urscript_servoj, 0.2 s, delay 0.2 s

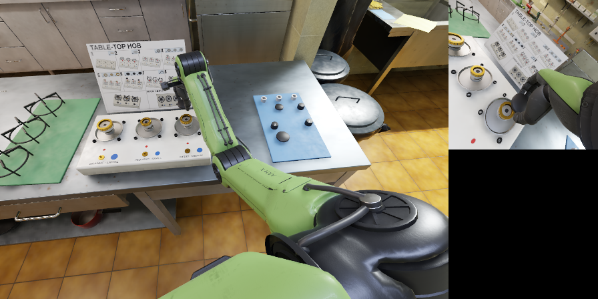R joints 45 -1 80 -88 -2, 682 -140 192, 0 0 -100, 100 4 0, 44, tips 15 17 124, 23 76 125, 6 76 125, -10 42 56. Torso joints 807. Base. Head -26 54. Camera 115 -31 672, 52 -25 -81, -44 -90 0
servoj([0.7821, -0.0239, 1.3978, -1.5390, -0.0278])
rq_move(139)
set_thumb([0.015, 0.017, 0.124])
set_index([0.023, 0.076, 0.125])
set_middle([0.006, 0.076, 0.125])
set_ring([-0.010, 0.042, 0.056])
set_torso([0.807])
set_base([0.000, 0.000, 0.0000])
set_head([-0.4512, 0.9508])

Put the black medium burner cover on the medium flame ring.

servoj([0.7816, -0.0224, 1.4003, -1.5404, -0.0214])
rq_move(179)
set_thumb([0.016, 0.032, 0.122])
set_index([0.023, 0.068, 0.124])
set_middle([0.006, 0.069, 0.124])
set_base([-0.002, 0.000, 0.0195])
set_head([-0.4502, 0.9507])
